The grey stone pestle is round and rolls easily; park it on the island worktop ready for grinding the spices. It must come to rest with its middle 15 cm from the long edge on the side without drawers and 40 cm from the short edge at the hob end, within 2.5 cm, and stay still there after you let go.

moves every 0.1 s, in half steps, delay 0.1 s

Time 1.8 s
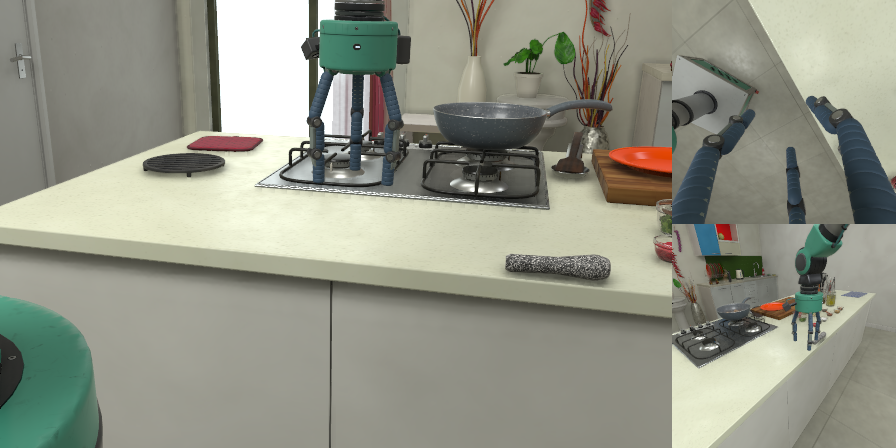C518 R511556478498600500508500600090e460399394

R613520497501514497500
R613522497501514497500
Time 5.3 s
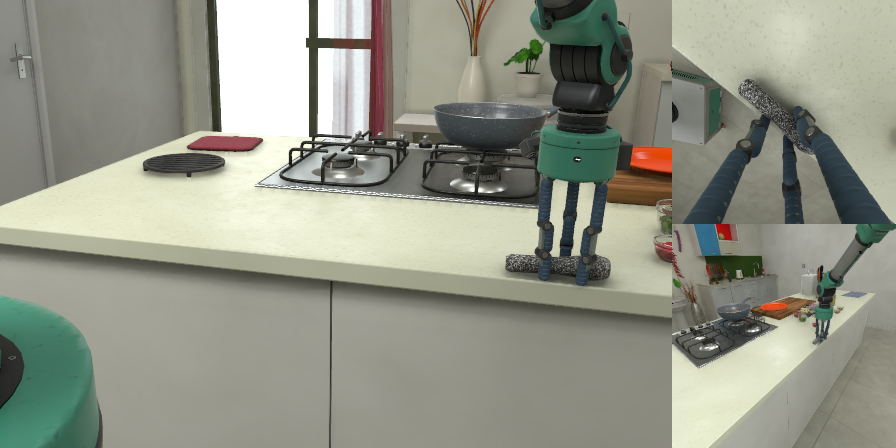C518 R583589475500600500534500594041e508435410

R500498500500500500490
R500492500500500500490
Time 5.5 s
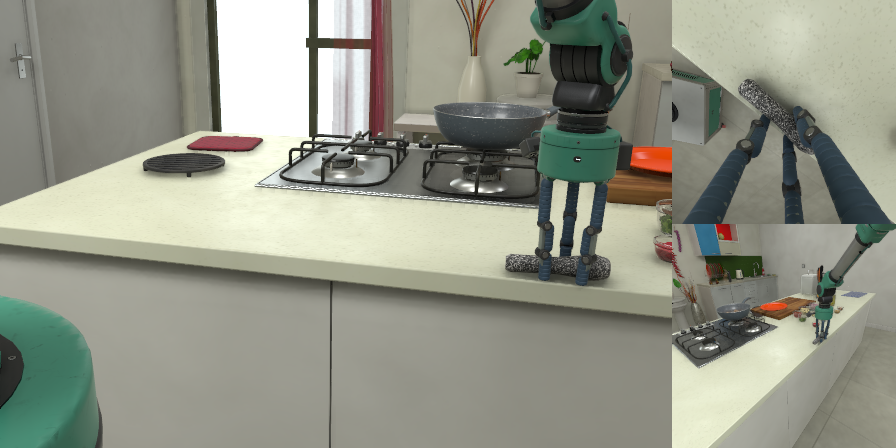C518 R583589475500600500534500594041e508435410

R500482500
R500464500
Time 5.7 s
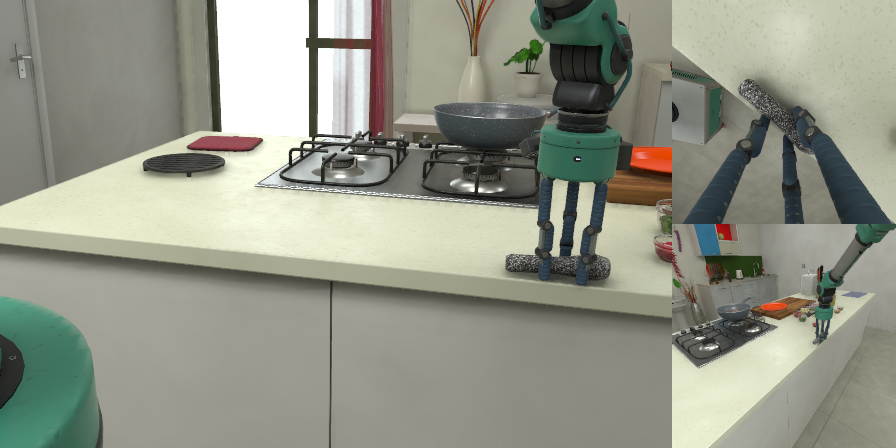C518 R583589475500600500534500594041e508435410

R500452500
R500454500
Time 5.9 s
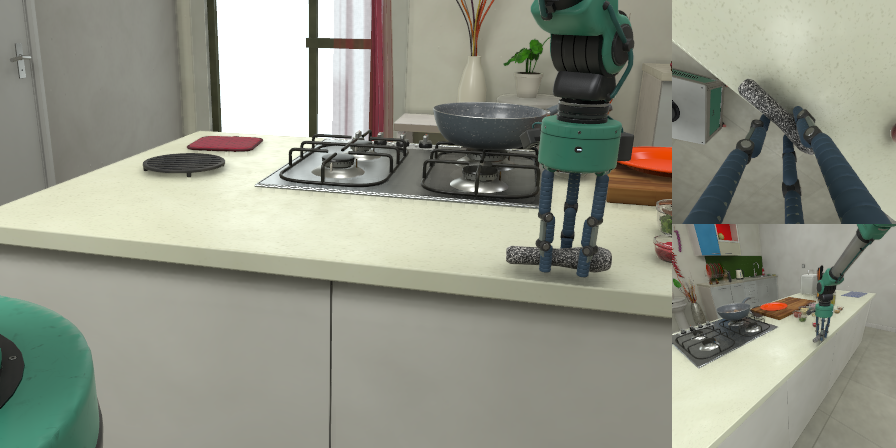C518 R583585475500600500534500594041e507433409

R500466500
R500482500
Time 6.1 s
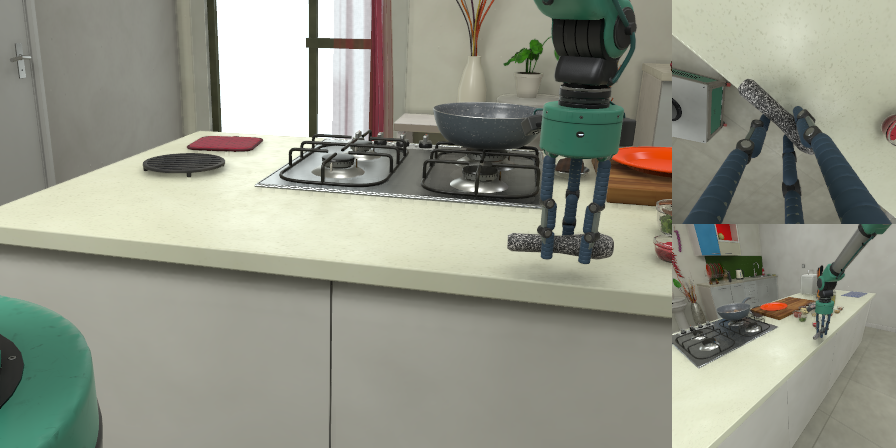C518 R583580475500600500534500594041e506431408

hold
hold
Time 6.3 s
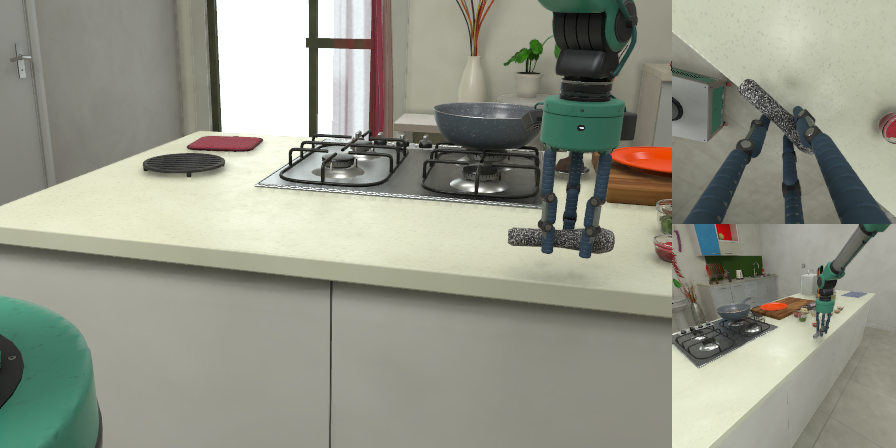C518 R583579475500600500534500594041e505430407

hold
R485494505
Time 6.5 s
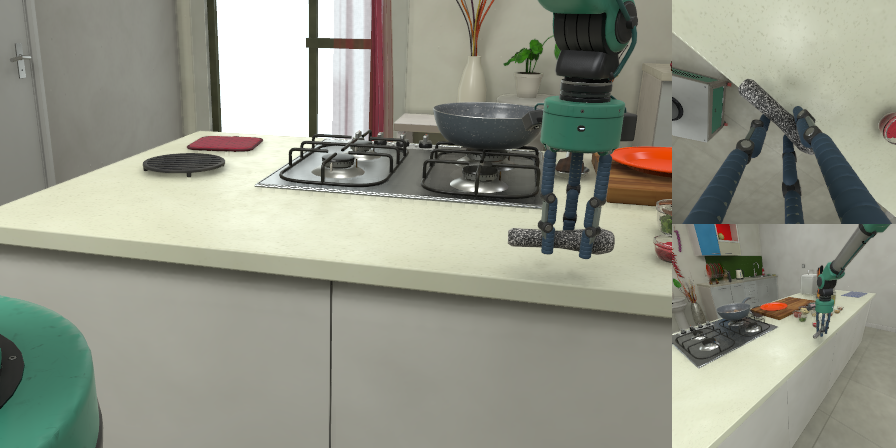C518 R583579475500600500534500594041e506430407

R467494514
R442494527
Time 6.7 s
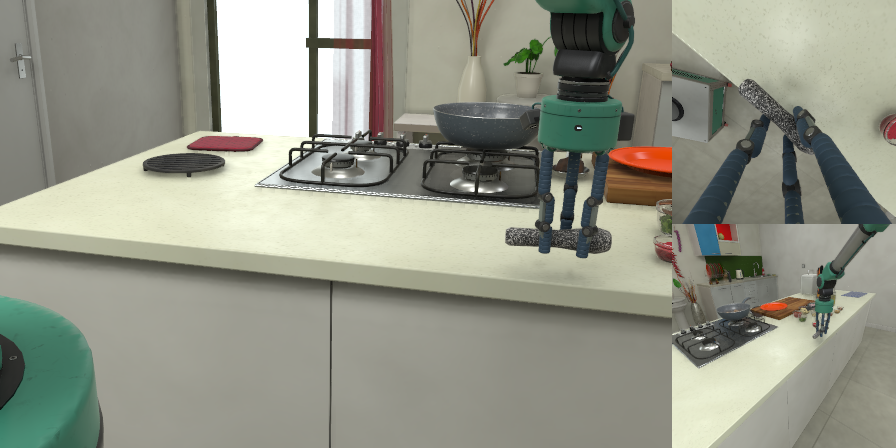C518 R581579476500600500534500594041e505429408

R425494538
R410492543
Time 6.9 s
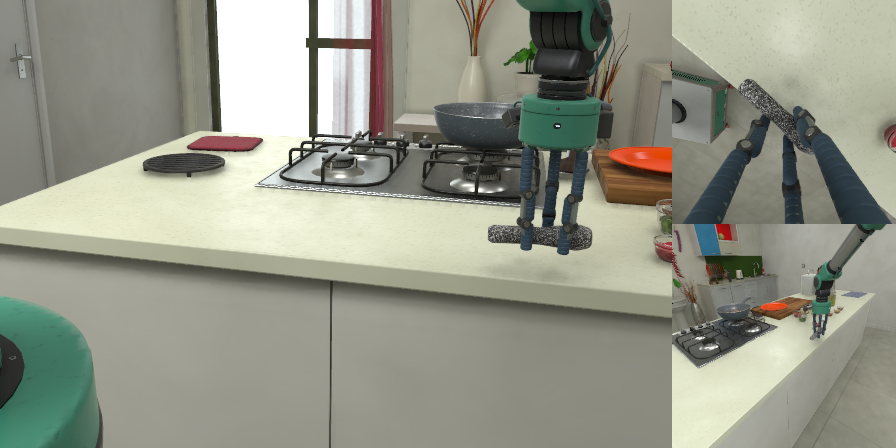C518 R575579479500600500534500594041e502428409

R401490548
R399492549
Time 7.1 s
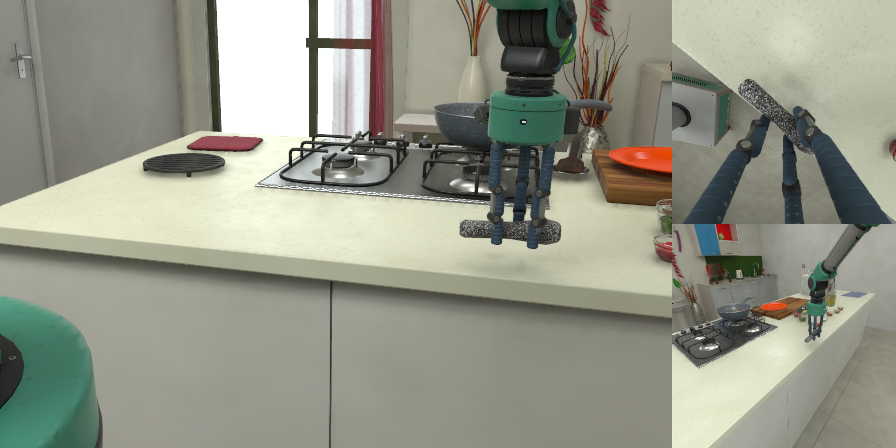C518 R565579484501600500534500594041e497426411

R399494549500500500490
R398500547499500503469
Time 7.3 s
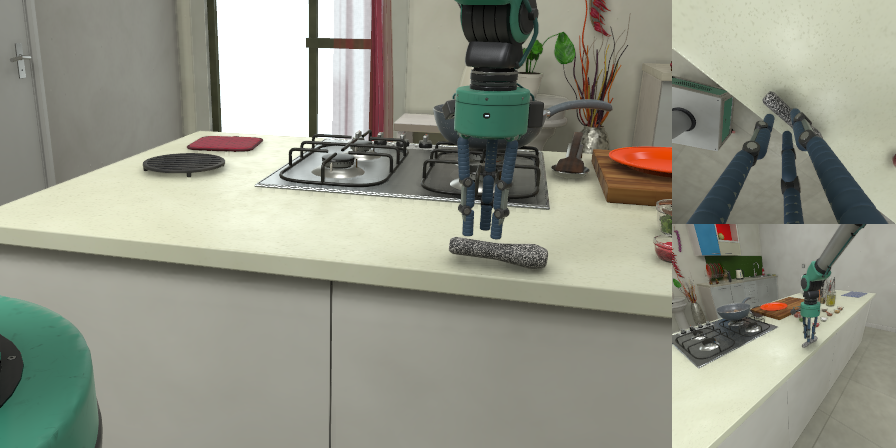C518 R554578490501600500534500594031e491424413

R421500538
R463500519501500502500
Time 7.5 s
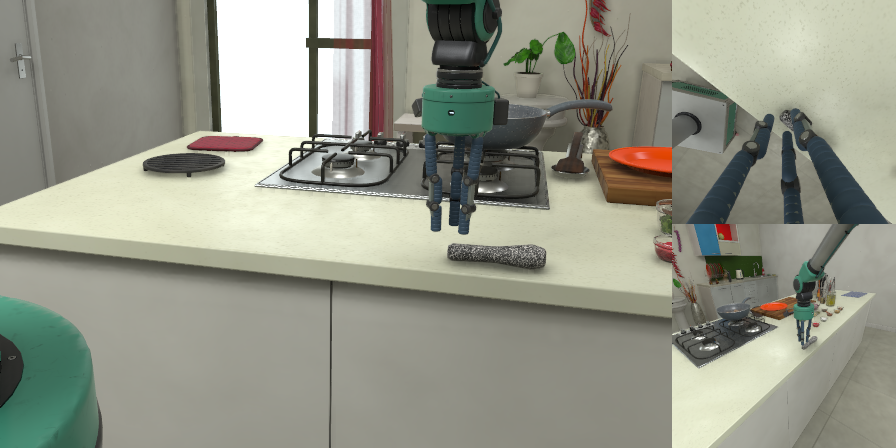C518 R543578495501600499534500594031e486422415

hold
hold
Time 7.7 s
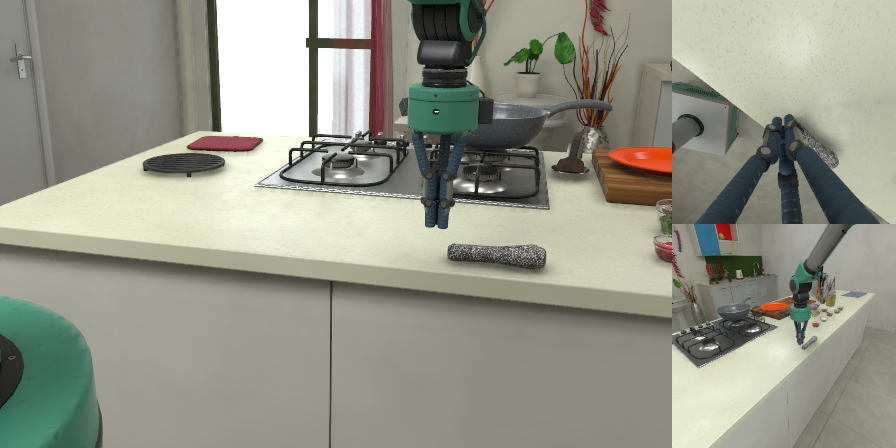C518 R541578496501600500534500594002e483422417

R513496498500500500540
R526492494500500500540
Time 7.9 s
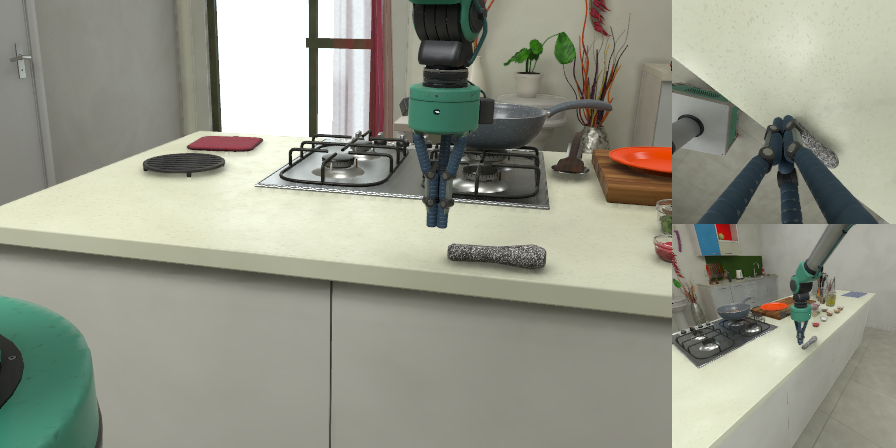C518 R541578496500600500534500594002e483422416

R550490488500502500540
R571494485500502500540
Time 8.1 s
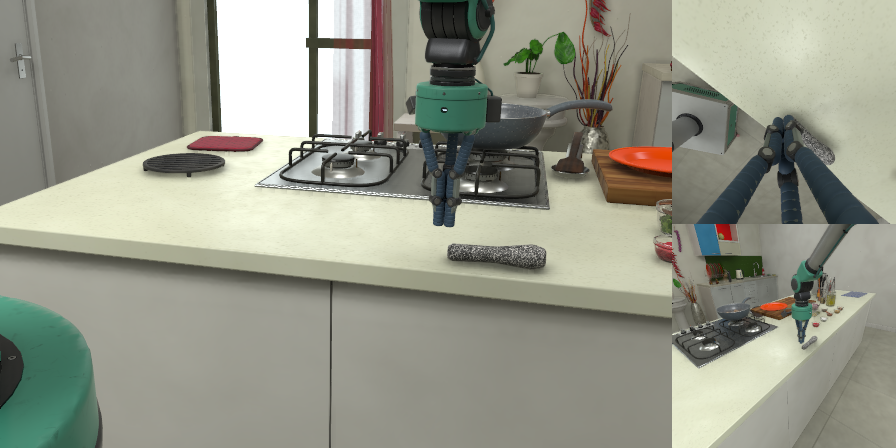C518 R545577495500600500534500594010e484422416

R580498482500502500540
R572504484500500500540
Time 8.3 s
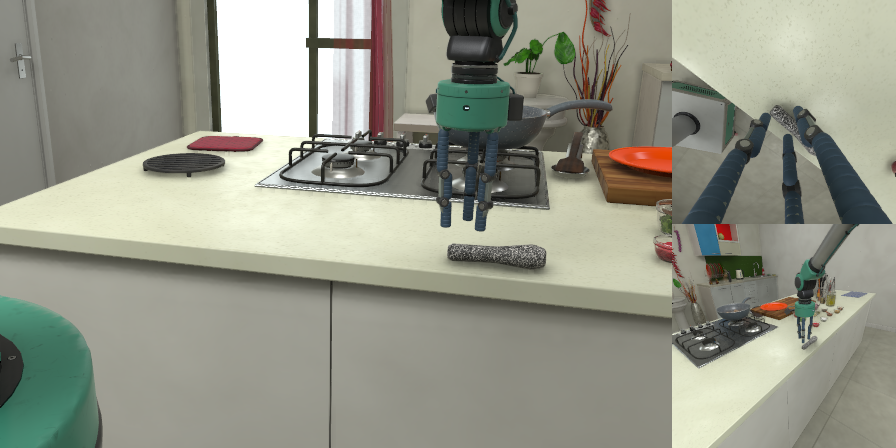C518 R553576493500600500535500594042e488423415

R553502489500500500540
R534504492500502500540
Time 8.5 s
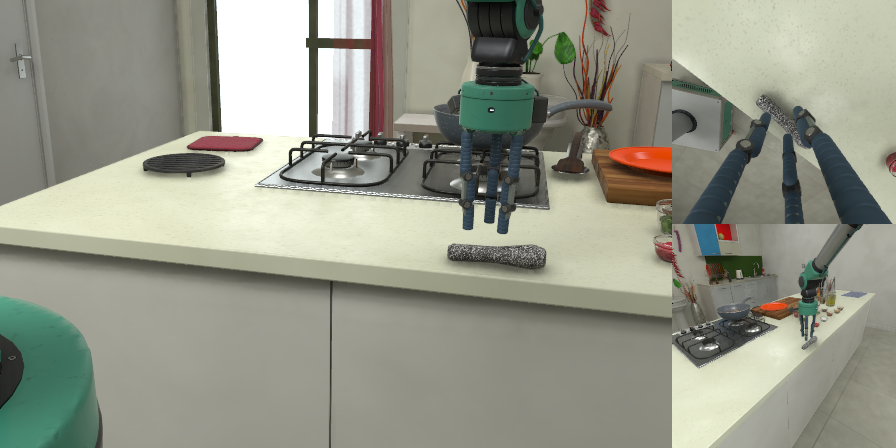C518 R560577492500600500535500594043e492425415

R516500496502502499540
hold
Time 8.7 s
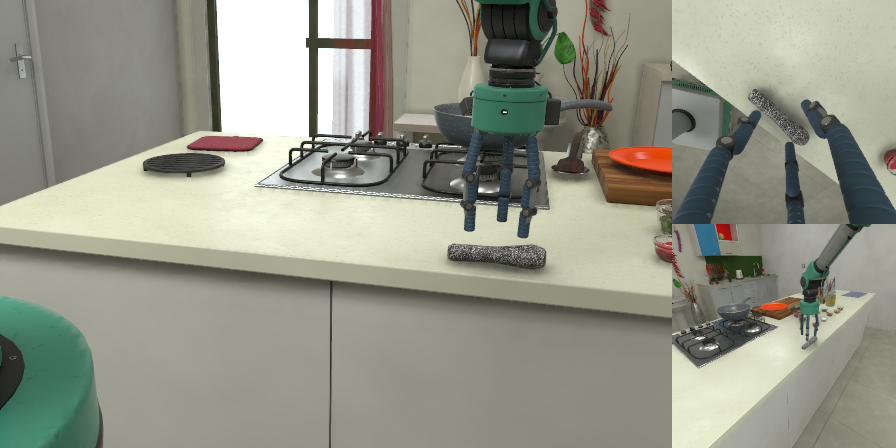C518 R563577491499600500536500593082e495427415

hold
hold
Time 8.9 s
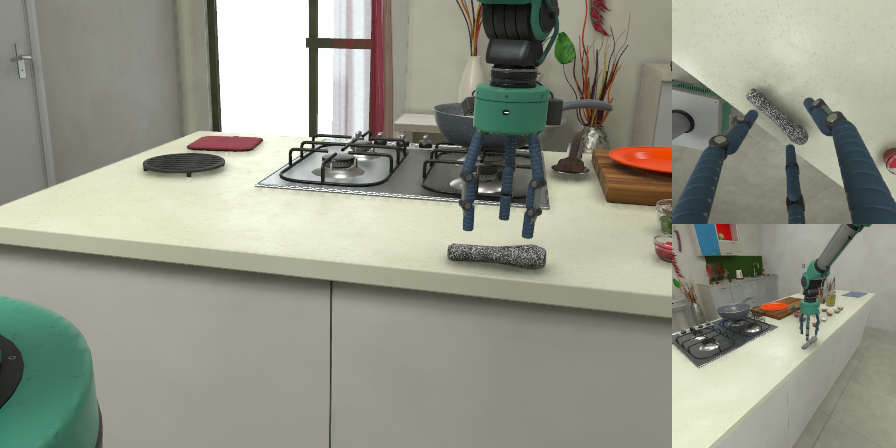C518 R563577491500600500536500593083e495427414

hold
hold
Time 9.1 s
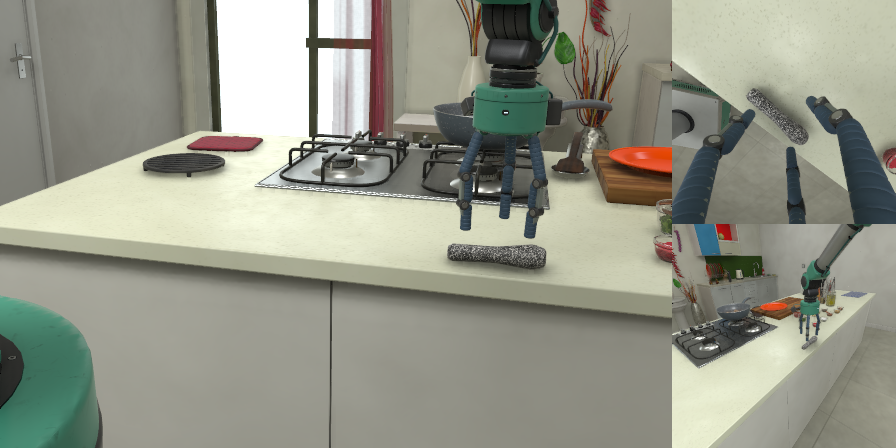C518 R563577491500600500536500593090e495427414

R501500488
R500504478
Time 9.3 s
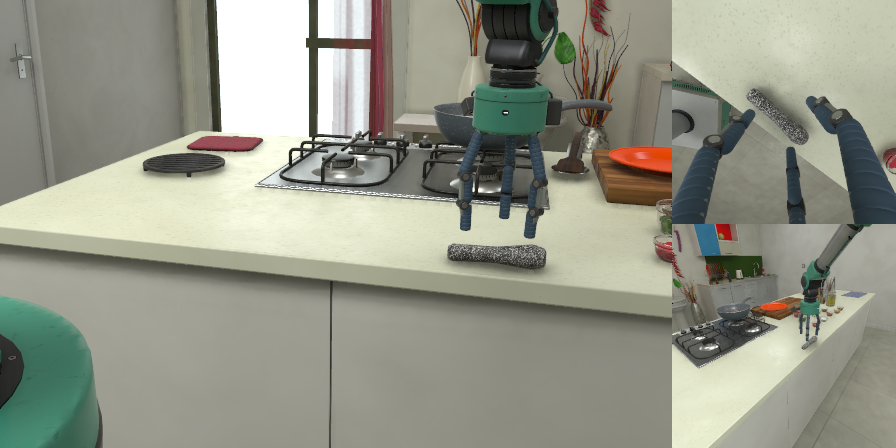C518 R563577491500600500536500593090e495427414

R501522470
R503542474
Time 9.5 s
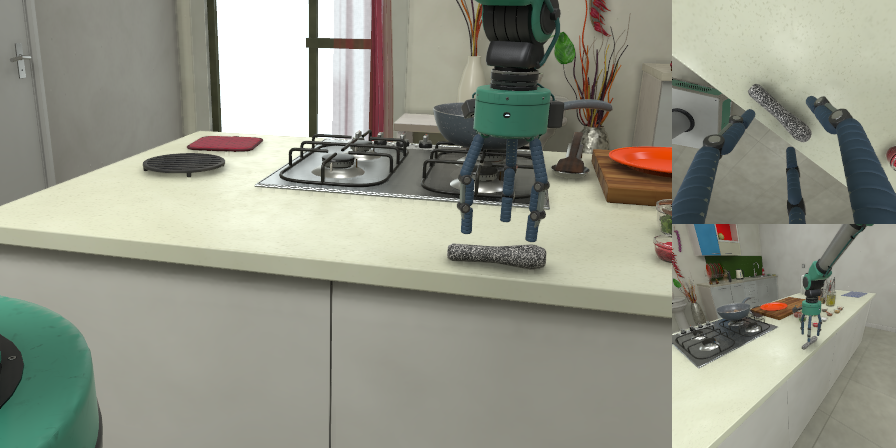C518 R563578488500600500536500593090e495426413

R503550483498500501500
R499544494
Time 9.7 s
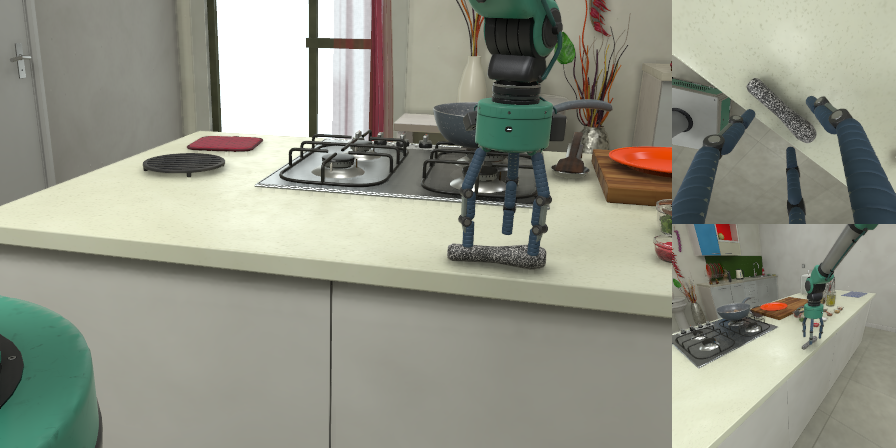C518 R564583485500600500536500593090e496427413

R498530501
R500520500
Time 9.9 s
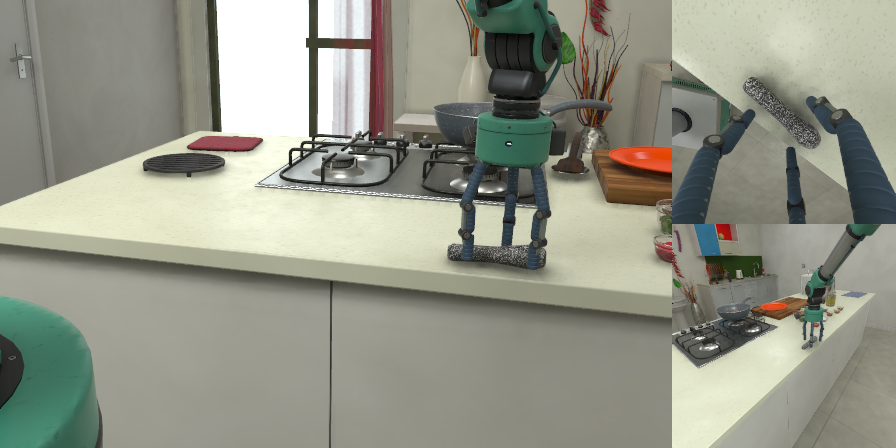C518 R563587485499600500536501593090e497430414

R500508500
R500502500
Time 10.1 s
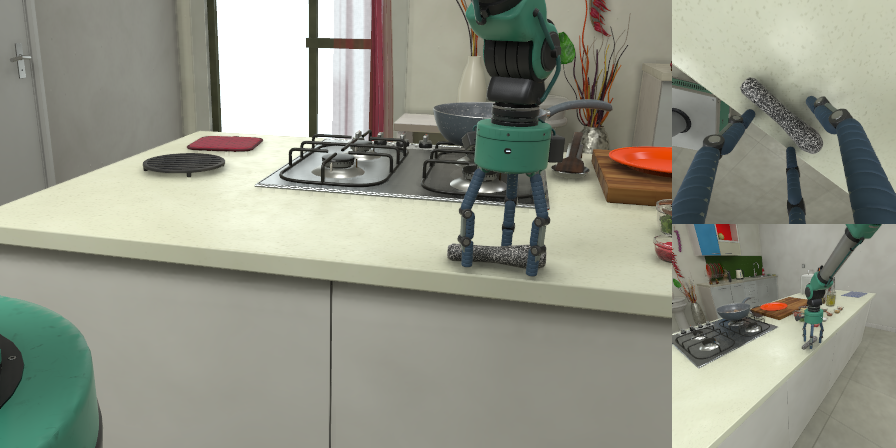C518 R564589485499600500536501593090e498431415

hold
R500498500500500500460
R500500500500500500460
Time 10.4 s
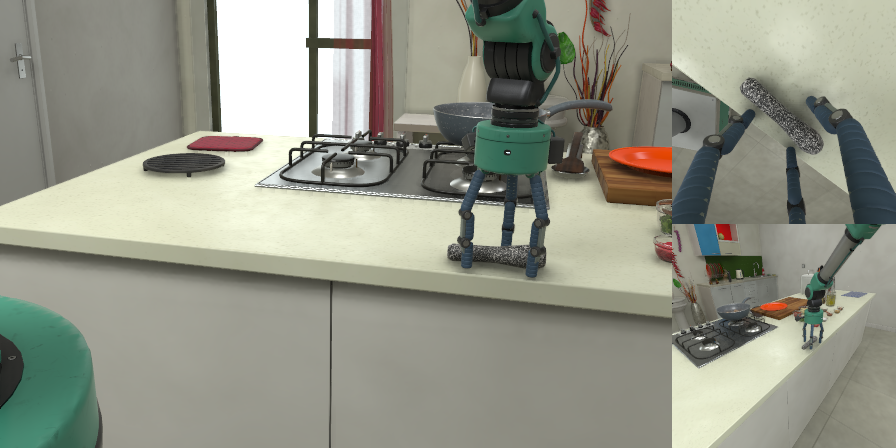C518 R563589485500600500536501593090e498431415

R500500500500500500460
hold
R500498500
hold
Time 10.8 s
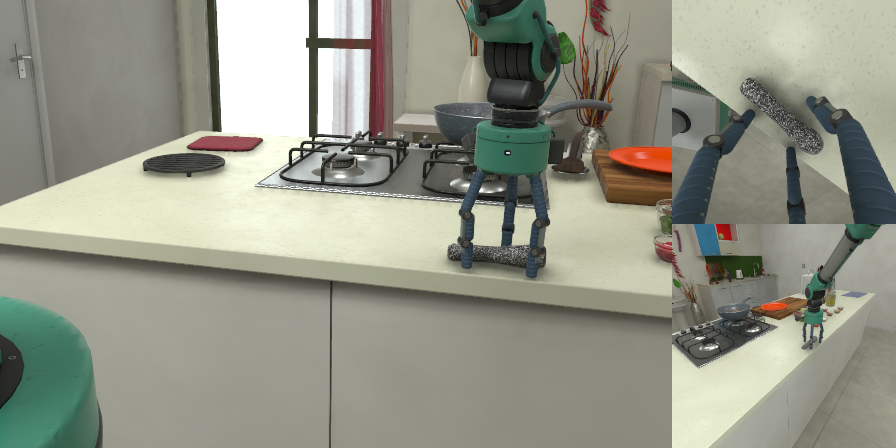C518 R563589485499600500536501593089e498431415

R500498500500500500460
R500500500500500500460
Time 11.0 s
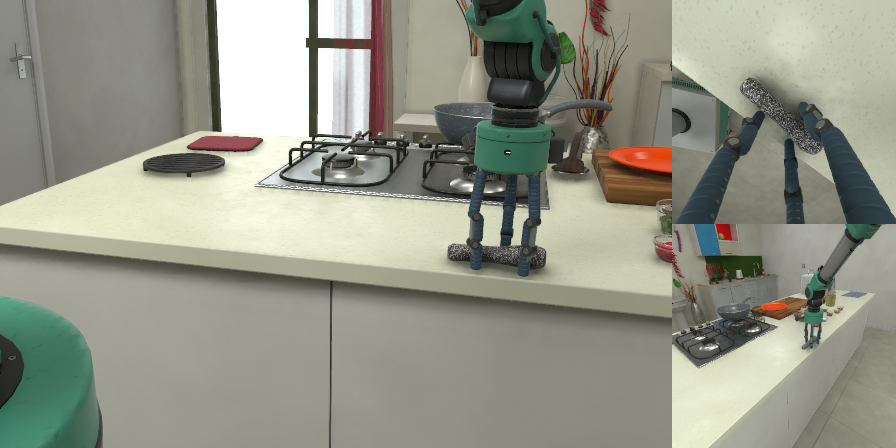C518 R564589485500600500536501593048e498431415

R500500500500500500460
R500500500500500500490
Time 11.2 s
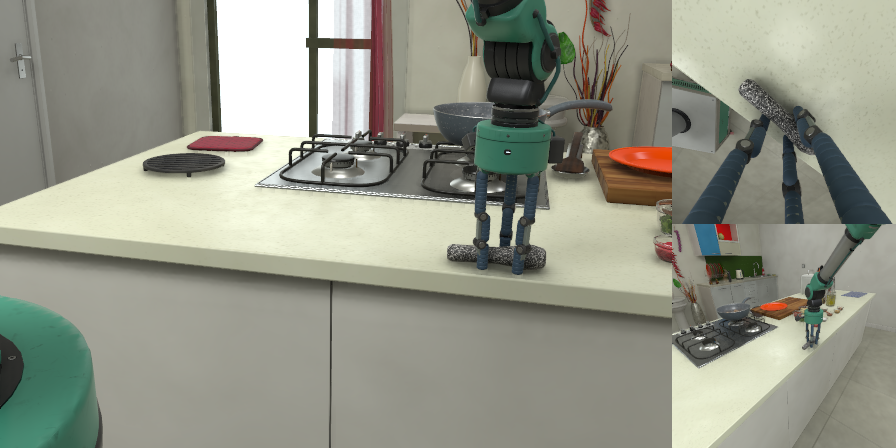C518 R564589485500600500536501593042e498431415

R500498500499500498490
R500492500499500498490
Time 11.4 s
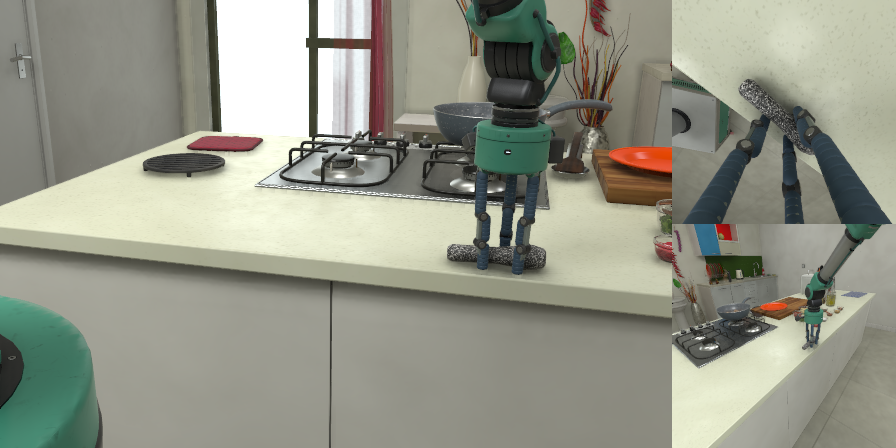C518 R564589485500600500536501593041e498431415

R500482500
R500464500
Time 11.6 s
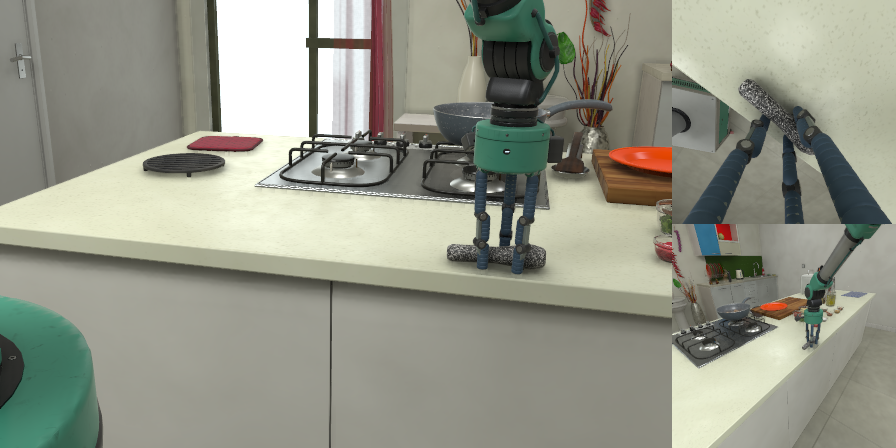C518 R563589485500600499536501593041e498431415

R500452500
R500454500
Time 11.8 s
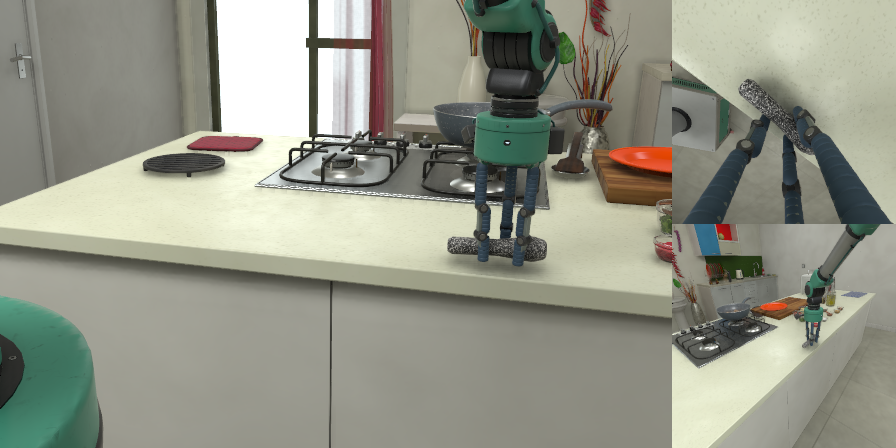C518 R564585485500600499536500593041e497429414

R500468500
R500482500
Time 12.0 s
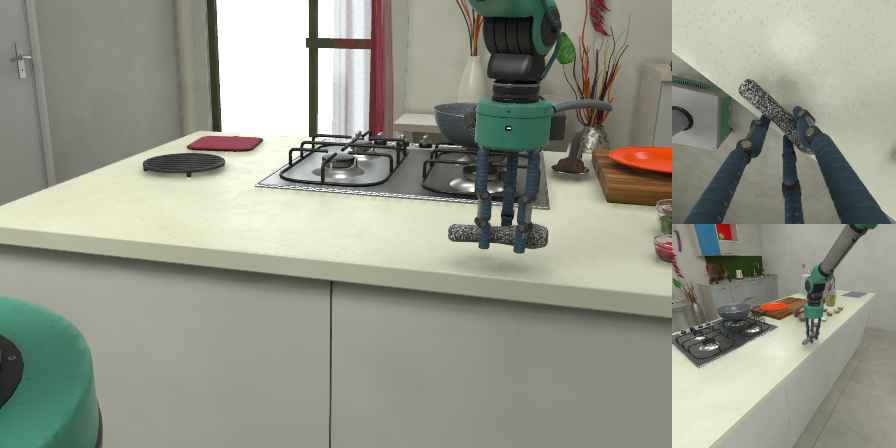C518 R564581485500600499536500593041e496427413

R499492498
hold
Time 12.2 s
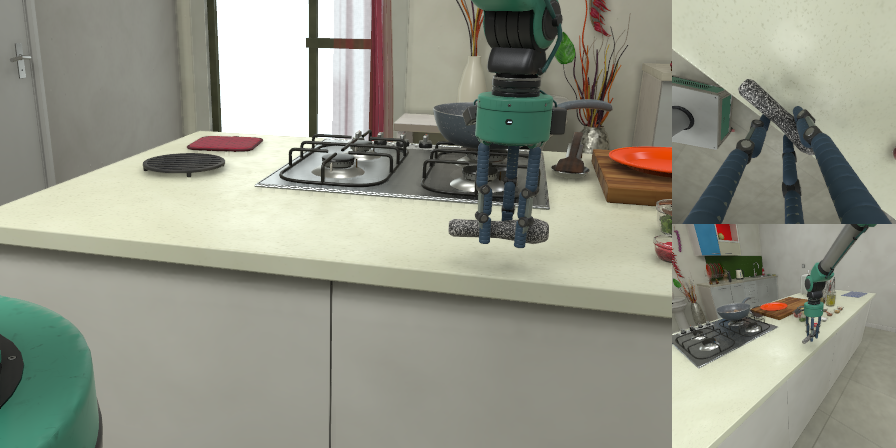C518 R564579485500600499536501593041e495426412

hold
R488496506
R471496514
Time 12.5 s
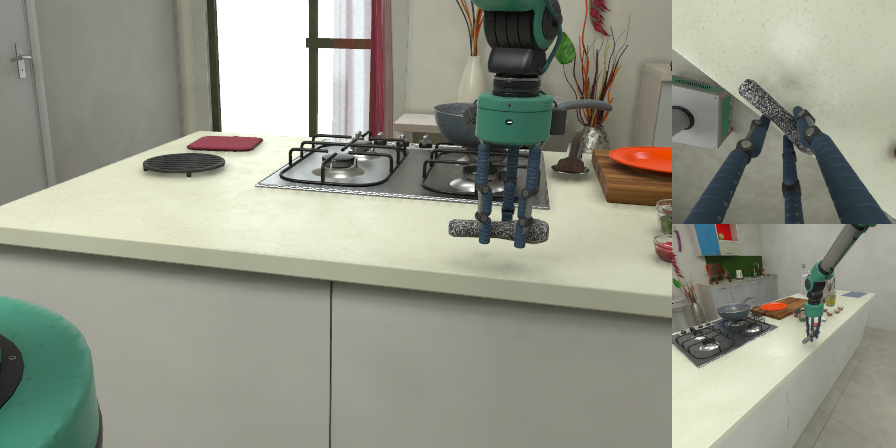C518 R563579485500600499536501593041e495426412

R449494523
R433492532
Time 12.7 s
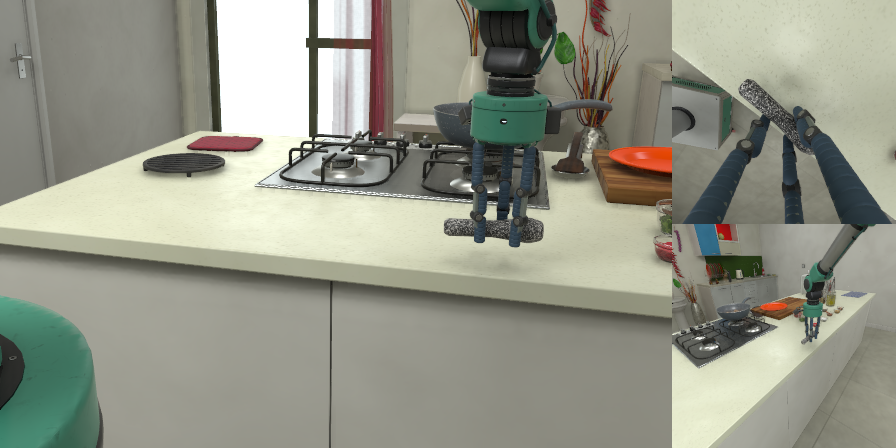C518 R561579487500600499536501593041e494425413

R415492541
R406490545
